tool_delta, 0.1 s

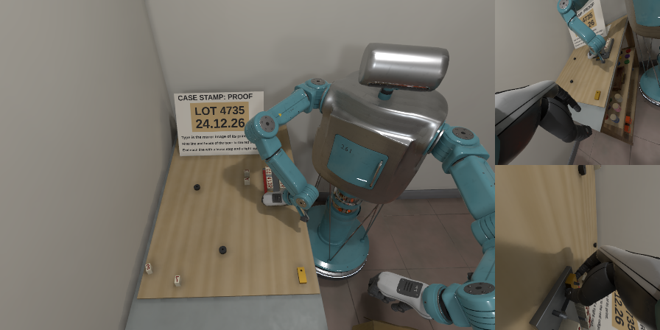R 84 891 666, -2 76 65, -100 1 -4, 12, tips 15 27 124, 15 64 125, 6 45 63. L 308 664 203, 3 100 1, 80 -2 -60, 21, tips 15 -22 125, 15 -72 126, 7 -43 74. Base. Camera 925, -1 72 70, 100 1 0

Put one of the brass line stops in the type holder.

R500500501500500500504t500496500i500504500m500500501 L500500500500500500499t500500500i500500500m500500500 B500500500
